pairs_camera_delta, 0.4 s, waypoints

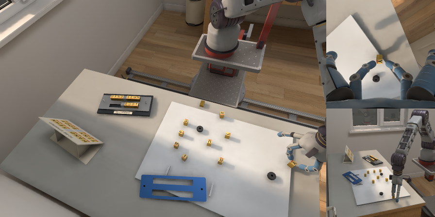R 486 178 687, 8 57 82, 59 64 -50, 126, tips 18 -98 131, 18 104 128, -18 20 147, -18 -20 147. Camera 758, -8 -57 -82

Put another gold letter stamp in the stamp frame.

position x=+0 y=+7 z=+14 index index_x=+0 index_y=+0 index_z=+1 middle middle_x=+0 middle_y=+0 middle_z=+0 ring ring_x=+0 ring_y=+0 ring_z=+0
